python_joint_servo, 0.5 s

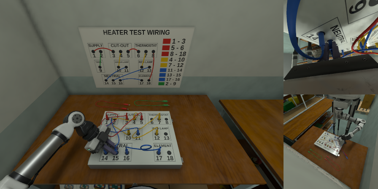R joints -102 80 93 121 58 89 -95, 514 127 73, -18 -64 -75, 97 -26 0, 12. Torso joints 672. Base. Head 0 39. Camera 255 0 615, 78 0 -63, 0 -100 0
arm.servo_j([-1.779, 1.403, 1.623, 2.109, 1.015, 1.559, -1.652])
arm.gripper.move(0.012)
torso.move(0.672)
base.move(0.000, 0.000, 0.000)
head.move(0.001, 0.684)

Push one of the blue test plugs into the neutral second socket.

arm.servo_j([-1.780, 1.402, 1.625, 2.110, 1.018, 1.558, -1.651])
arm.gripper.move(0.029)
